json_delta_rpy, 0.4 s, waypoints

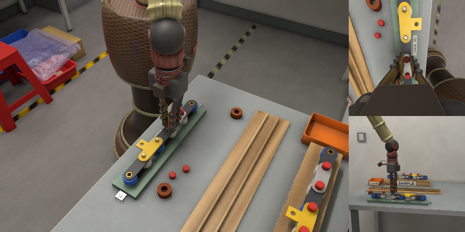R 291 -491 856, 0 -1 -100, -98 19 0, 17. Base. Camera 531 -1027 1481, -27 64 -72, 93 37 -1

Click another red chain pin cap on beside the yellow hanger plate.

{"arm": {"position": {"x": -0.2, "y": 0.0, "z": -0.4}, "rotation": {"roll": 0.1, "pitch": 0.0, "yaw": 0.0}, "grip": 0.25}}
